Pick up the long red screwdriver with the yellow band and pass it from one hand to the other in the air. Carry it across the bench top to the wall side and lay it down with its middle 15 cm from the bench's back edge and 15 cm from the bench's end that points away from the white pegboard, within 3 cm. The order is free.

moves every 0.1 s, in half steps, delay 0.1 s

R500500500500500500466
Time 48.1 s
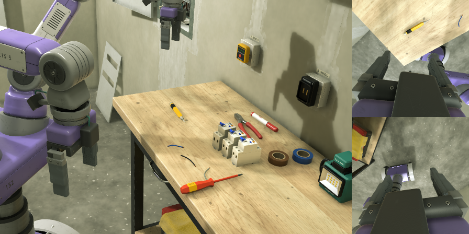C528 R457623410500600500467500406094e389568441 L501614593500600500467500406094e427567583

R512506512501496498500
R533516533500488496500
R551526552500482491500
R562530562501478489500
R564532567501476489500
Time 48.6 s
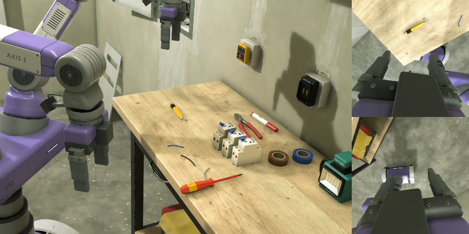C528 R467628420506600501479502402067e392568442 L501614593500600500467500406094e427567583

R565532568501476489500
R565532568501476487500
R567532569501476487500
R565536568501476489500
R564538565501476489500
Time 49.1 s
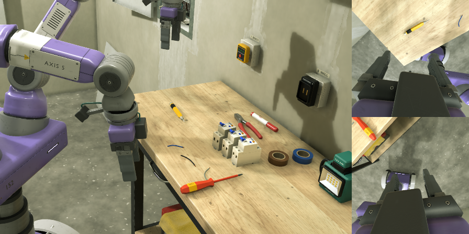C528 R485638439516599504502504400060e402573446 L501614593500600500467500406094e427567583

R563540565501474487500
R561544564500474487500
R559548563500476487500
R559550563501476487500
R559554558501476489500
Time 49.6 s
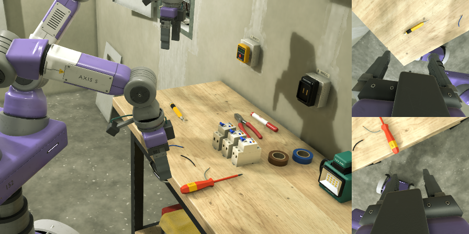C528 R502651457525596509527502404060e414581451 L501614593500600500467500406094e427567583

R555556557501476489500
R547550551501480489500
R539540540500484491500
R523526526501488494500
R509512509
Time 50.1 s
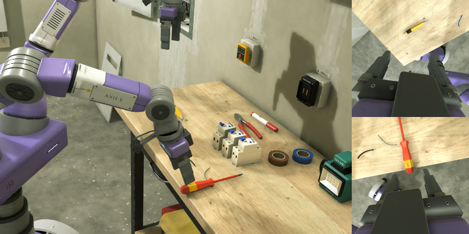C528 R514663469530594515543500410060e423591454 L501614593500600500467500406094e427567583

hold
hold
R499504502500500500486
R506530505500502500500
R512558508
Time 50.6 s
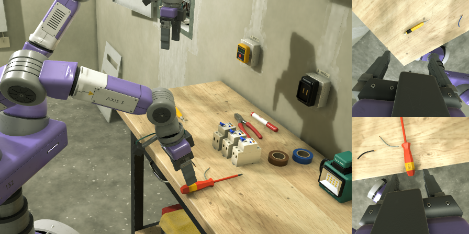C528 R515666470531594515543500410060e424592454 L500614593500600500467500406094e427567583

R514562509
R513550506
R507528503500502500500
hold
hold
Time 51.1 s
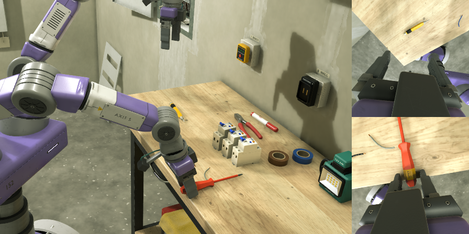C528 R517677471531594514542500409046e428598456 L501614593500600500467500406094e427567583

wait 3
R500500500500500500460
R500500500500500500460
R500500500500500500460
hold
R500500500500500500461
hold
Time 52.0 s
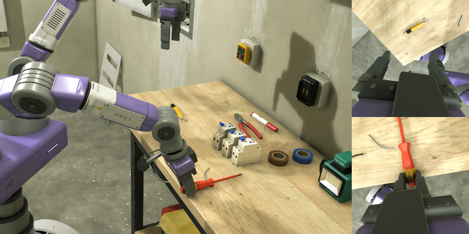C528 R517676471531594514542500409026e428598456 L501614593500600500467500406094e427567583

hold
hold
R496486498
R490460498
R486434507504500500500
R485418524508502502500
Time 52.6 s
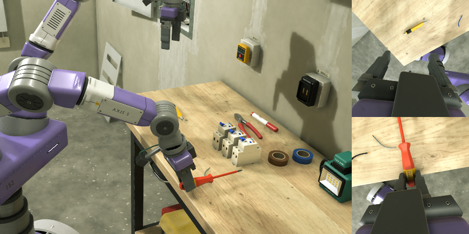C528 R515668471531594516542501409025e425593455 L501614593500600500467500406094e427567583

R485414542514504504500
R487416556518506504500
R488426567520508505500
R488434578522508506500
R485446588522508506500 L503500488496496498500
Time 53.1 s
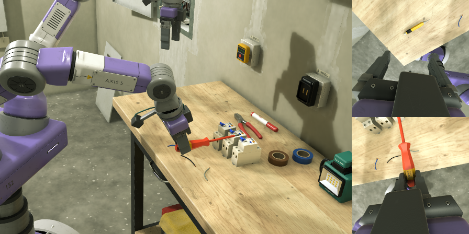C528 R511647488528591529536518409025e421586459 L501614593500600500467500406094e427567583

R485460593522508506500 L510500465490486498500
R485472599522506506500 L514498447486480498500
R487482600522506504500 L516500441482478496500
R488488602521508503500 L517500440481476493500
R487486604520508505500 L518498438483476494500
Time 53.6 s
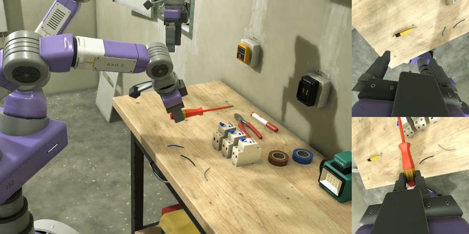C528 R508639515527585545528538412025e421583466 L504614579505599487484488402094e427566581

R485486603520506505500 L518498438482476496500
R487486600521506503500 L519502440482476496500
R486486601522506504500 L518510447481476493500
R486486601522508506500 L517518455481476493500
R486488591518506504500 L514526465482478496500
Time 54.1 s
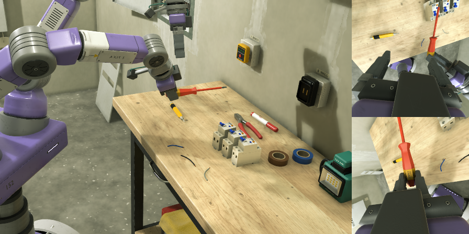C528 R503636544526576559520556419025e422583474 L509616564515595472506471404094e426565580

R490490573514504502500 L512532475484482497500
R493494548510504502500 L509528486490486498500
R497496521504502500500
L501502498
hold
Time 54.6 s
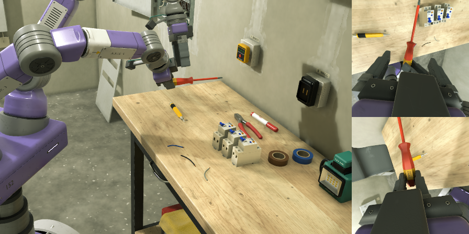C528 R502634555527572564517562423025e422584478 L511622560519592467515464408094e425565581

hold
hold
L504528491498500499466
L509554480
L509558480
L507546486501498498500
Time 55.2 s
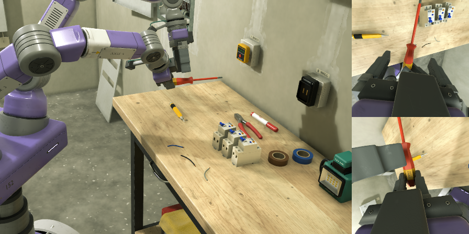C528 R502634555527572564517562423025e422584478 L513629557519592466515463408087e427566581

L504526491501498498460
L502510496500500500460
L501504498500500500460
L500500500500500500463
L500498500
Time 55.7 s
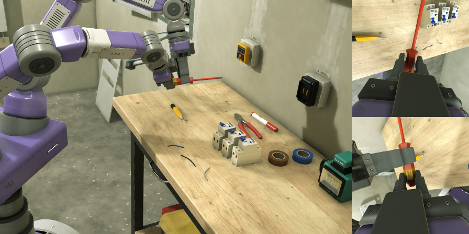C528 R502634555527572564517562423025e422584478 L514635556520592466515463408026e428567580

hold
R500502500500500500539
hold
R500500500
hold
hold
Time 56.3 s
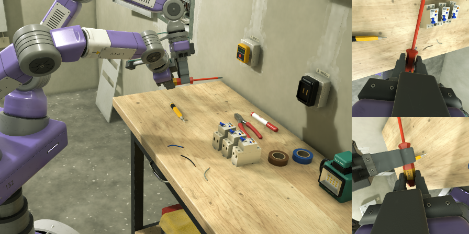C528 R502634555527572564517562423038e422584478 L513634556520592466515463408026e428567580

hold
hold
hold
R499496497
R491478481
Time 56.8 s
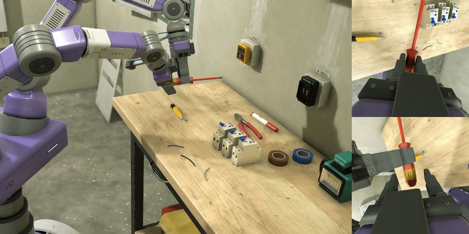C528 R502634554527572564517562423064e422584478 L514634556520592466515463408026e428567580

R485458462500500500530 L500500504
R478442448 L505504527504498502500
R474436442 L512512554507496503500
R479444450 L520518580511496505500
R484458464 L525522598514494504500
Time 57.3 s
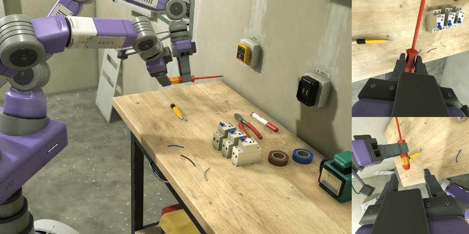C528 R496619541527572564517562423064e414575469 L516637566518594471518468407026e432569581

R492476479 L527528603515494505500
L526534600514494507500
L529542598514492507500
L531550594515492505500
L532558588517494506500
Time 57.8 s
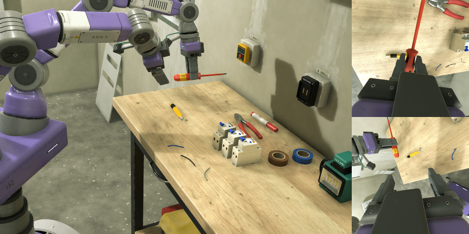C528 R495616539527572564517562423094e412574468 L524647594514598486526482405026e443581585

L532564579517494506500
L532572573515492505500
L533574566514494504500
L529566551514494504500
L521552536510496502500
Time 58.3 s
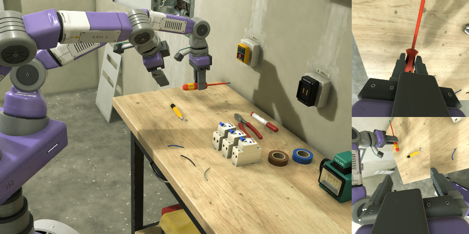C528 R495616539527572564517562423094e412574468 L532666613509600500532497405026e457603588

L511528518506498501500
R498500499
L500498500500500500500
hold
hold
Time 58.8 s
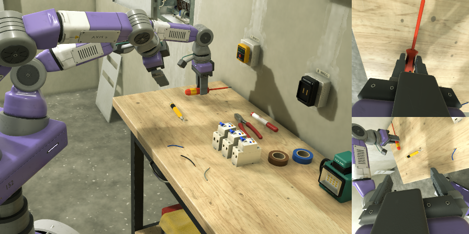C528 R495616539527572564517562423094e412574468 L534670616508600503533500406026e459609588

L501516498
L501532498
L501534498
L500526500500500500534
L500516500
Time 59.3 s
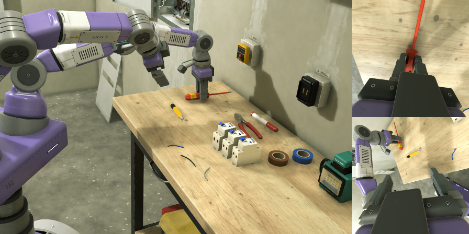C528 R495616539527572564517562423094e412574468 L534677616508600503533500406026e459610588

hold
hold
hold
hold
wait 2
L498476499
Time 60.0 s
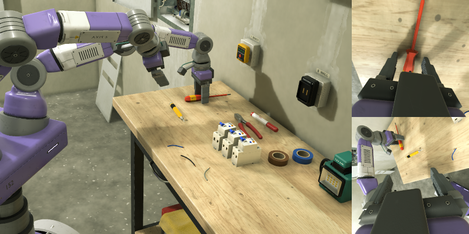C528 R495616539527572564517562423094e412574468 L534677616508600503533500406060e459611588

L496452498500500500534
L493432497
L485422495
L476422491
L470426488
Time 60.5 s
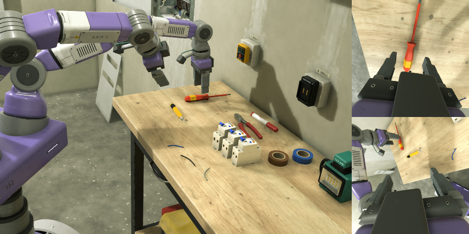C528 R495616539527572564517562423094e412574468 L531661615508600503533500406080e455599587

L472436489
L477452492
L486476496
hold
hold
